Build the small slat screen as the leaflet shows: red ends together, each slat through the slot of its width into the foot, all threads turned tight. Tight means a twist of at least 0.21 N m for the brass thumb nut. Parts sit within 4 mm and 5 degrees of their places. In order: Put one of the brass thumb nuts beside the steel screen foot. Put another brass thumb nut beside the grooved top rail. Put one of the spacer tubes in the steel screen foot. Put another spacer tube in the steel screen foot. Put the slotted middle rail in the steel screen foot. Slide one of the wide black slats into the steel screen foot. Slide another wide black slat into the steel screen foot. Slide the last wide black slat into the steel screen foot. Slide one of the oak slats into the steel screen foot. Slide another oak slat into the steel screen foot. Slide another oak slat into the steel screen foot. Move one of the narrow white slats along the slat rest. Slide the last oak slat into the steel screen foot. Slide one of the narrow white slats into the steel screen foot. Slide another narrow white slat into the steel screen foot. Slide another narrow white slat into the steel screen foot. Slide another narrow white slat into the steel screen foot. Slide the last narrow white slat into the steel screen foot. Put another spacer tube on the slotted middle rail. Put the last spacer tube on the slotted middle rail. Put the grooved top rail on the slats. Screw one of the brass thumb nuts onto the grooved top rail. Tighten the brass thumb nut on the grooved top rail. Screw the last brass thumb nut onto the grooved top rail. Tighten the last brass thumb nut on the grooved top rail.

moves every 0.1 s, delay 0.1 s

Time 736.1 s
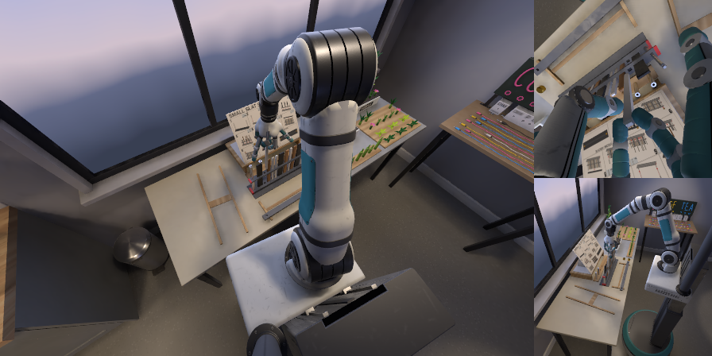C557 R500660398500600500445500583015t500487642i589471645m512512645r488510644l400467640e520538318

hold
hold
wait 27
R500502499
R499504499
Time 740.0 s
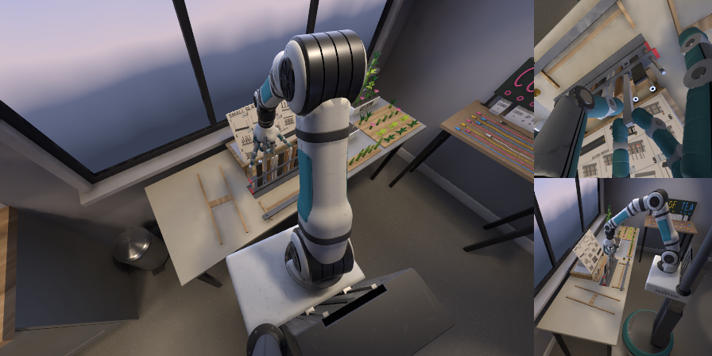C557 R498667398500600500445500583015t500487642i589471645m512512645r488510644l400467640e518540321

R499506502
R497505504
R498503503
hold
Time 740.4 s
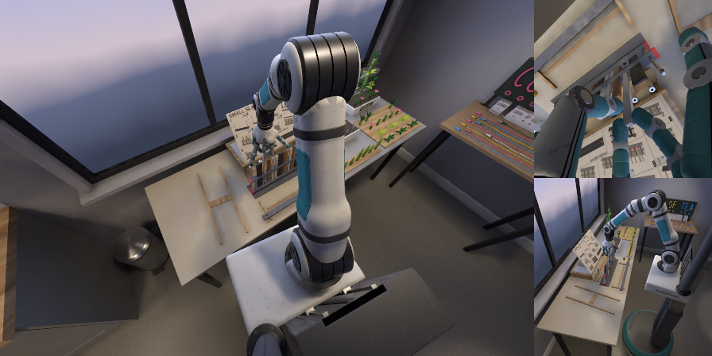C557 R496670399500600500445500583015t500487642i589471645m512512645r488510644l400467640e517542324

hold
hold
hold
hold
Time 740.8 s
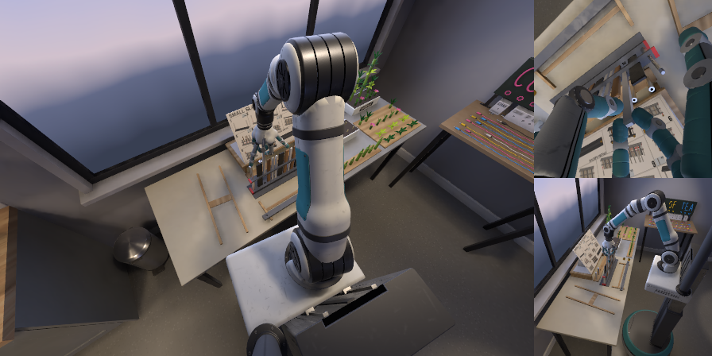C557 R496670399500600500445500583015t500487642i589471645m512512645r488510644l400467640e517542324

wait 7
R502501504498498501500
R502505508496497502500
R502514509496496501500
R502524508497496501500
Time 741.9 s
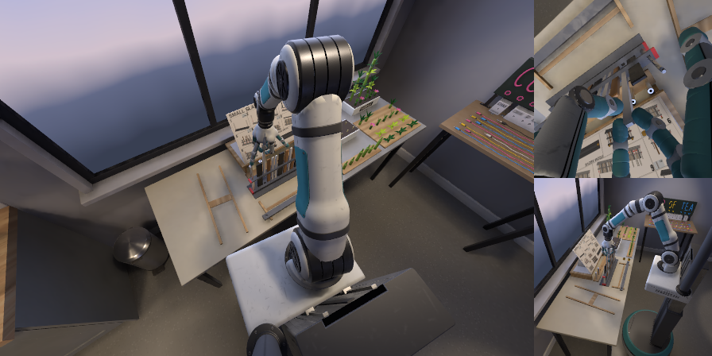C557 R497672402499600496442502582015t500487642i589471645m512512645r488510644l400467640e517544327

R502532504
R502536501
R502533499
R501526499
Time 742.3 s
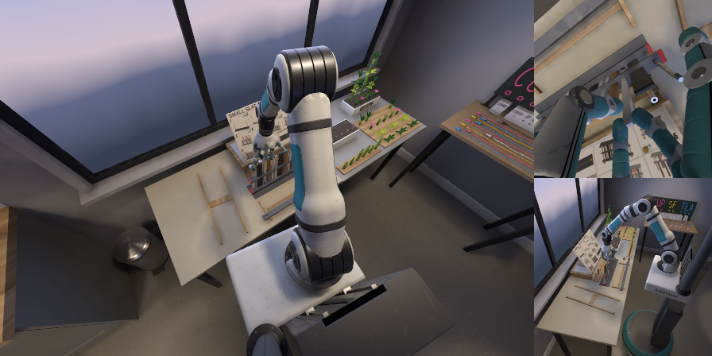C557 R497687403498600494440504580015t500487642i589471645m512512645r488510644l400467640e516551336

R501517499
R501509499
R501503499t500496501i506498497m498502499r502503500l497499498
R502500498t500488504i513496492m502508501r497509502l496499497
